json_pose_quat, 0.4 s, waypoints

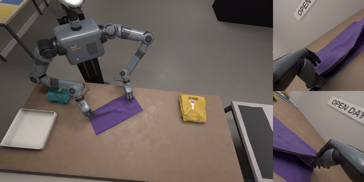R 464 -163 91, 25 0 -97, 97 3 25, 0, tips 16 43 124, 24 53 126, 6 50 126, -13 48 121. L 448 183 30, 29 -6 -96, -95 13 -29, 49, tips 17 -14 124, 27 -79 125, 6 -79 125, -16 -80 121. Base. Camera 908 -82 1085, -39 30 -87, 50 86 7
{"right": {"position": [0.464, -0.163, 0.091], "rotation": [0.089, 0.690, 0.713, 0.087], "gripper": 0.000, "thumb": [0.016, 0.043, 0.124], "index": [0.024, 0.053, 0.126], "middle": [0.006, 0.050, 0.126], "ring": [-0.013, 0.048, 0.121]}, "left": {"position": [0.448, 0.183, 0.030], "rotation": [0.090, -0.648, 0.748, -0.117], "gripper": 0.049, "thumb": [0.017, -0.014, 0.124], "index": [0.027, -0.079, 0.125], "middle": [0.006, -0.079, 0.125], "ring": [-0.016, -0.080, 0.121]}, "base": [0.000, 0.000, 0.000]}

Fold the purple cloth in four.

{"right": {"rotation": [0.090, 0.692, 0.710, 0.091], "thumb": [0.021, 0.074, 0.109], "index": [0.022, 0.034, 0.117], "middle": [0.006, 0.039, 0.120]}, "left": {"position": [0.448, 0.190, 0.030], "middle": [0.006, -0.080, 0.125]}}
